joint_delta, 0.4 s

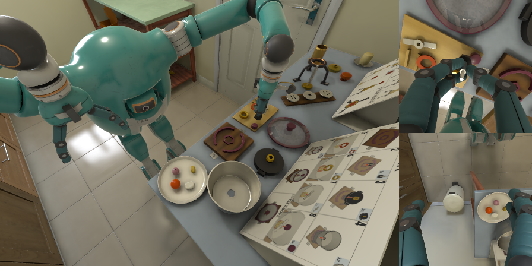R joints 22 134 40 126 -38 86 148, 302 -216 1075, 0 0 -100, 0 100 0, 126, tips 0 -75 146, 12 74 147, -12 74 147. L joints 124 85 -91 110 -73 84 -17, 481 274 939, 0 -1 -100, 40 -91 1, 0, tips 0 9 145, 12 -9 147, -12 -4 145. Torso joints 390. Base. Camera 683 -198 1422, -47 40 -79, 69 72 -5

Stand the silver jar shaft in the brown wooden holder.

R500499500500500500500500 L527381535502529519377500t500498499i500505498m500499500 B500500500
